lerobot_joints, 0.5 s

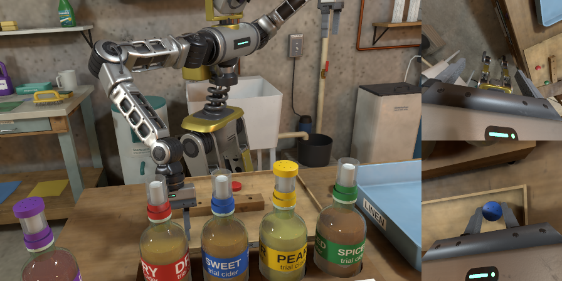R joints 63 101 -105 97 -109 36 56, 266 -599 23, 21 -21 -96, -72 -69 0, 42. L joints 136 33 -105 97 -51 97 -118, 382 128 427, 0 0 -100, 0 -100 0, 110. Torso joints 470. Base. Camera 717 -1050 529, -55 74 -38, 82 57 -5
{"right_j1.pos": 62.5, "right_j2.pos": 101.1, "right_j3.pos": -105.3, "right_j4.pos": 97.3, "right_j5.pos": -108.9, "right_j6.pos": 35.9, "right_j7.pos": 56.1, "right_grip.pos": 38, "left_j1.pos": 136.0, "left_j2.pos": 33.4, "left_j3.pos": -104.7, "left_j4.pos": 97.5, "left_j5.pos": -51.1, "left_j6.pos": 97.3, "left_j7.pos": -118.4, "left_grip.pos": 100, "t1.pos": 470.0, "forward.pos": 0.0, "left.pos": 0.0, "turn_left.pos": 0.0}

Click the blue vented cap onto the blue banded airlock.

{"right_j1.pos": 67.3, "right_j2.pos": 106.1, "right_j3.pos": -101.9, "right_j4.pos": 101.5, "right_j5.pos": -106.4, "right_j6.pos": 43.6, "right_j7.pos": 51.6, "right_grip.pos": 24, "left_j1.pos": 136.0, "left_j2.pos": 33.5, "left_j3.pos": -104.8, "left_j4.pos": 97.6, "left_j5.pos": -51.2, "left_j6.pos": 97.2, "left_j7.pos": -118.4, "left_grip.pos": 100, "t1.pos": 470.9, "forward.pos": -0.2, "left.pos": 0.0, "turn_left.pos": 0.0}
